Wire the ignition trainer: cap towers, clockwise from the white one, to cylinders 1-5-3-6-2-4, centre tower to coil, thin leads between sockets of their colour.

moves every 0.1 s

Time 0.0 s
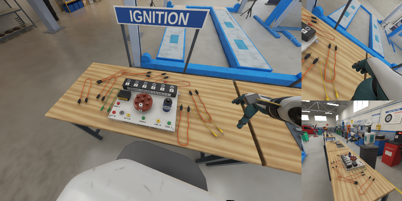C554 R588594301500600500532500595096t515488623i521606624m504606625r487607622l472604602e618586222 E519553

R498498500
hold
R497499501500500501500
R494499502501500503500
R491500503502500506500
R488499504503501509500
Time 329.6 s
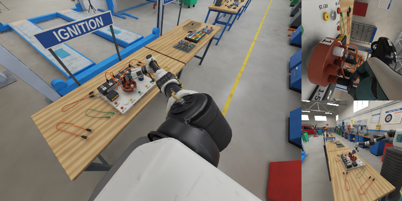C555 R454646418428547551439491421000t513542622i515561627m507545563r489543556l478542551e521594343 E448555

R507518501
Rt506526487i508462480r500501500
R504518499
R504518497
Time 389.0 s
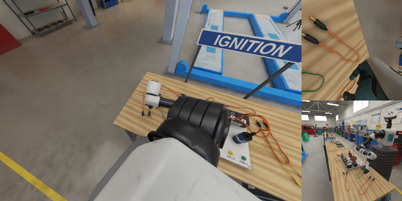C555 R513651369563570533425544549017t515524624i515569625m506543574r490540566l479539559e571608306 E448555

R542510518508532495500
R541509517509532496500
R540509517510532497500
R539509517511531497500
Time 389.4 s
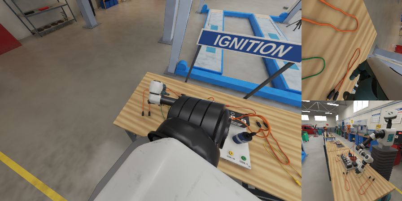C555 R530655376576564511455539580017t515524624i515569625m506543574r490540566l479539559e571607308 E448555

R537509515512530497500
R536508515513530496500
R535507515514530496500
R534507514514530496500
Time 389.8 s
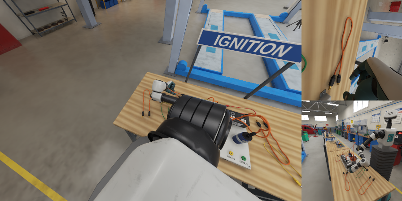C555 R548659382578561485502521598017t515524624i515569625m506543574r490540566l479539559e567609310 E448555

R533508513514530496500
R531508513513530495500
R525511510511530496500
R518513507508529496500
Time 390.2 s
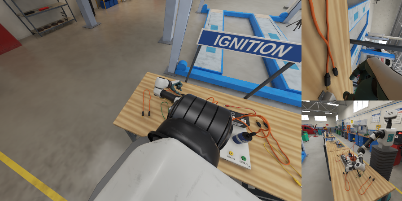C555 R561663387570561462546503589017t515524624i515569625m506543574r490540566l479539559e556612314 E448555

R509514503504525497500
R503513501501520498500
R500515499500513500500
R500515498500506500500
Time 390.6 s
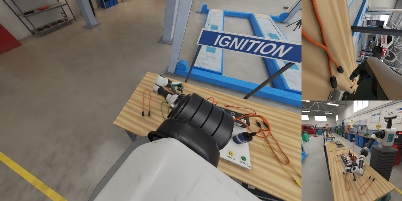C555 R563670387559560446568500574017t515524624i515569625m506543574r490540566l479539559e541614320 E448555

R500509497
hold
hold
hold
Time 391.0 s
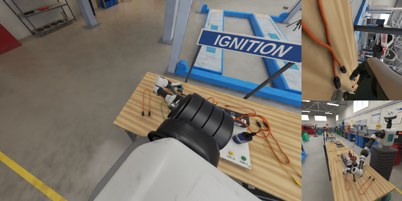C555 R563672386559560446568500573017t515524624i515569625m506543574r490540566l479539559e538615321 E448555

hold
hold
R501498498
hold
hold
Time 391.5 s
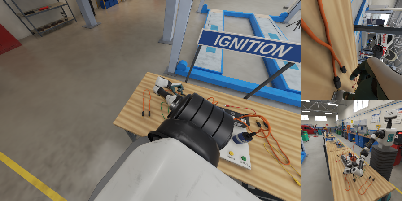C555 R563672386559560446568500573017t515524624i515569625m506543574r490540566l479539559e539615321 E448555

hold
R501488500503503503500
R501479500506506505500
R502476500509507507500
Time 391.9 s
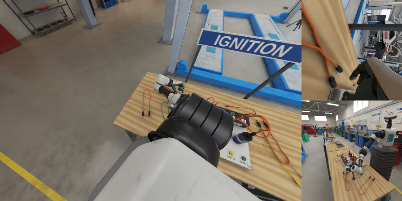C555 R563667386553566446572499570017t515524624i515569625m506543574r490540566l479539559e544613321 E448555

R503481498509508508500
R503495498508507508500
R501511497505505506500
R500516497503503503500
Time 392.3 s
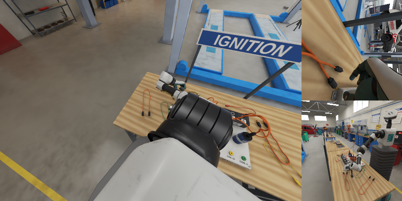C555 R564668386541576449578500563017t515524624i515569625m506543574r490540566l479539559e553609321 E448555

R499513498
R499507499
hold
hold
hold
